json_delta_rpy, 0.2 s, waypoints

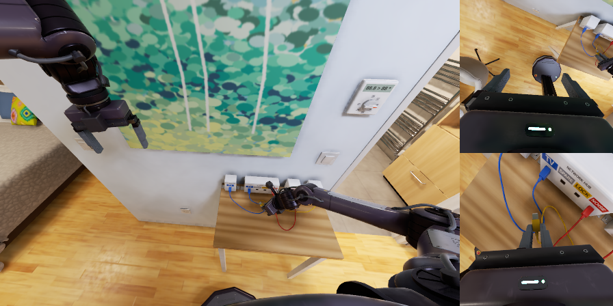R 479 -257 81, 36 23 -91, 52 -85 -1, 15. L 507 226 541, 0 0 -100, 0 -100 0, 110. Base. Camera 137 -15 820, 71 -12 -69, -17 -99 0

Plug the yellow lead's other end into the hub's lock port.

{"right": {"position": {"x": 12.9, "y": -9.8, "z": -0.3}, "rotation": {"roll": -0.1, "pitch": -0.1, "yaw": -17.2}, "grip": 0.00}, "left": {"position": {"x": 0.1, "y": 0.0, "z": 0.0}}, "base": {"forward": 0.2, "left": -0.1, "turn_left": 0.0}}
